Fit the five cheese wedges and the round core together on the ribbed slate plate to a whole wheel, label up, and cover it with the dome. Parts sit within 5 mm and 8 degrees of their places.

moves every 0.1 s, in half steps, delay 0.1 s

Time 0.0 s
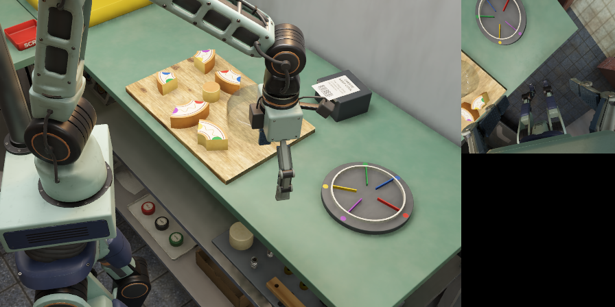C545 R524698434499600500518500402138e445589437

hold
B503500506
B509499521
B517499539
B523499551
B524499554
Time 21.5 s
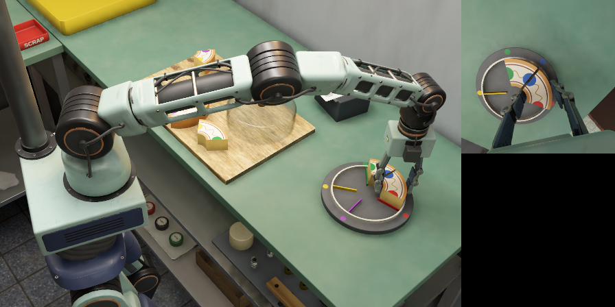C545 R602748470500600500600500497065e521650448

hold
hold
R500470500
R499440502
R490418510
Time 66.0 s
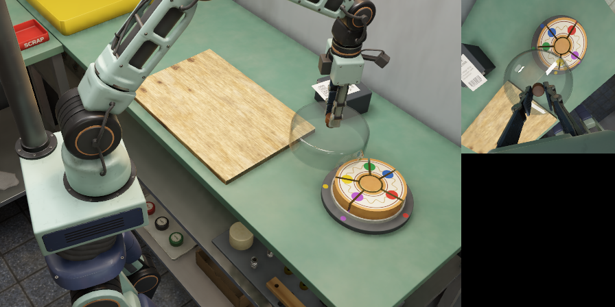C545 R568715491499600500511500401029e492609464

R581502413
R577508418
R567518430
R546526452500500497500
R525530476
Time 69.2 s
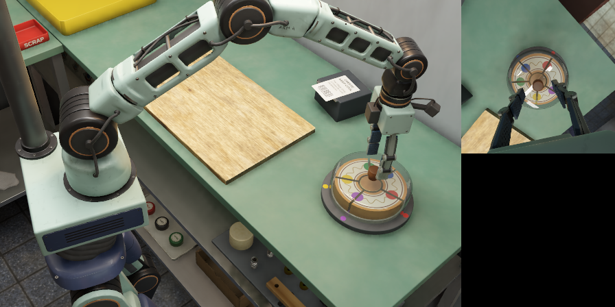C545 R587725470500600500511500401075e507623457

R452434492
R448450491
R454468491
R468484495
hold
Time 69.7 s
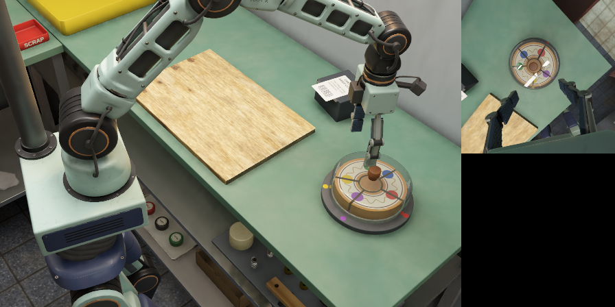C545 R575711468501600500511500401099e494609455

hold
hold
hold
hold
hold
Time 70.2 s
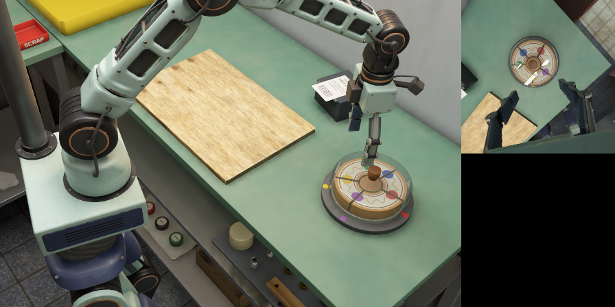C545 R575711468501600500511500401099e493608455

hold
hold
hold
hold
hold
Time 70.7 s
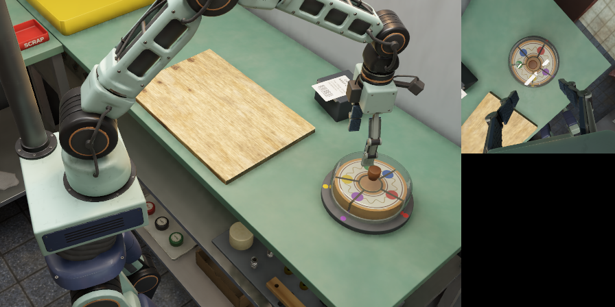C545 R575711468501600500511500401099e493608455

done
